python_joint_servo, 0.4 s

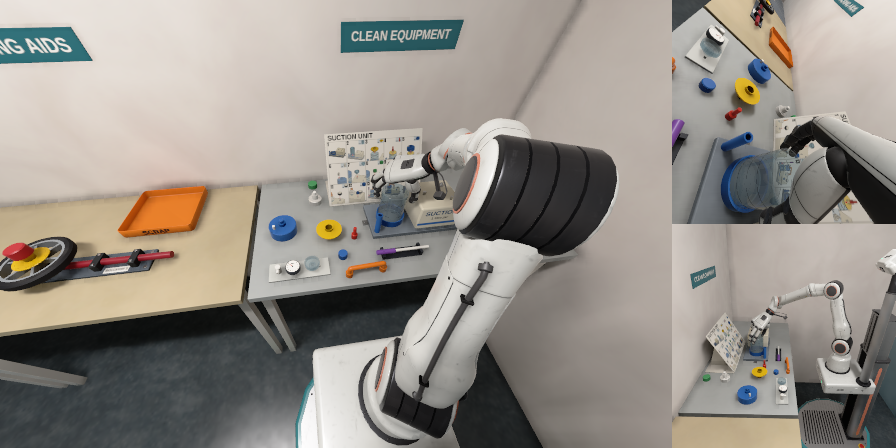R joints 29 13 104 31 63 -140, 626 -163 149, 31 -17 -94, 50 87 0, 105, tips 21 5 177, 34 131 178, 9 132 178, -14 60 81, -31 58 73. Torso joints 465. Base. Camera 20 145 691, 67 -9 -74, -14 -99 0
arm.servo_j([0.511, 0.225, 1.815, 0.550, 1.094, -2.441])
arm.gripper.move(0.105)
arm.move_thumb(0.021, 0.005, 0.177)
arm.move_index(0.034, 0.131, 0.178)
arm.move_middle(0.009, 0.132, 0.178)
arm.move_ring(-0.014, 0.060, 0.081)
arm.move_little(-0.031, 0.058, 0.073)
torso.move(0.465)
base.move(0.000, 0.000, 0.000)

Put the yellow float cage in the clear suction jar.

arm.servo_j([0.511, 0.197, 1.775, 0.497, 1.150, -2.398])
arm.gripper.move(0.108)
arm.move_thumb(0.021, 0.001, 0.177)
arm.move_ring(-0.014, 0.058, 0.090)
arm.move_little(-0.031, 0.056, 0.080)
